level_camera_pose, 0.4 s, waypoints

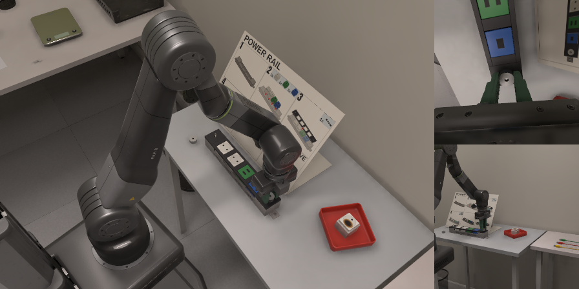R 150 942 540, 0 100 0, 87 0 49, 22. Camera 1005, 0 80 61, 100 0 0
R538735385500600500587500549022

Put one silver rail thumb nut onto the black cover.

R537735385500600500594500466001
